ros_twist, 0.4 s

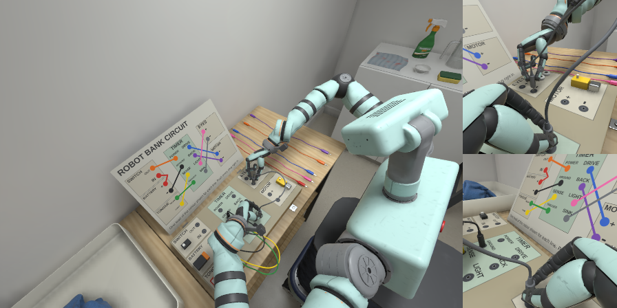R 490 112 911, -38 57 -73, 84 55 0, 2, tips 13 29 105, 13 49 106, 6 38 55. L 391 210 910, -33 -54 -77, -83 55 -3, 1, tips 14 -31 104, 14 -50 105, 6 -38 52. Base. Camera 221 446 1568, 48 -43 -77, -74 -67 -9

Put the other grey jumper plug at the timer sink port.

right_twist: {linear: {x: -0.001, y: 0.000, z: -0.015}, angular: {x: -0.04, y: 0.01, z: 0.00}}
right_gripper: {position: 0.000}
right_thumb: {thumb_x: -0.001, thumb_y: 0.020, thumb_z: -0.007}
right_index: {index_x: 0.005, index_y: -0.017, index_z: -0.008}
right_middle: {middle_x: 0.000, middle_y: 0.000, middle_z: -0.006}
left_twist: {linear: {x: -0.002, y: -0.002, z: -0.012}, angular: {x: 0.07, y: -0.02, z: 0.00}}
left_gripper: {position: 0.000}
left_thumb: {thumb_x: -0.002, thumb_y: -0.018, thumb_z: -0.008}
left_index: {index_x: 0.004, index_y: 0.017, index_z: -0.009}
left_middle: {middle_x: 0.000, middle_y: 0.000, middle_z: 0.000}
cmd_vel: {linear: {x: 0.000, y: 0.000}, angular: {z: 0.000}}
